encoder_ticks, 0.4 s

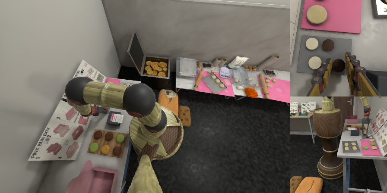R joints -19 19 67 73 -47 30 -59, 527 66 47, 11 -35 -93, -86 -50 8, 30. Torso joints 339. Base. Camera 12 142 1029, 23 -38 -90, -85 -53 1
1830,2259,2811,2878,1513,2388,1375,30,339,0,0,2048

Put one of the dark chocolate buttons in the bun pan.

1914,2166,2842,2959,1449,2357,1359,25,339,0,0,2048
